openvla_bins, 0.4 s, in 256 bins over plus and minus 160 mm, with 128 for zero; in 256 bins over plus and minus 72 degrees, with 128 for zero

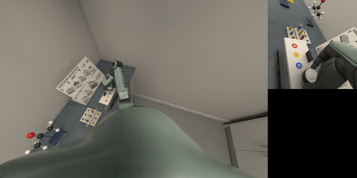R -236 -8 880, -2 53 85, -87 41 -28, 26, tips 19 25 149, 19 87 150, 8 53 89, -13 48 80. Base. Camera 1749, 0 -52 -86

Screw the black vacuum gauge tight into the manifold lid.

128 128 128 128 134 138 49 128 128 128 128 125 128 128 128 128 128 128 128 128 128 128
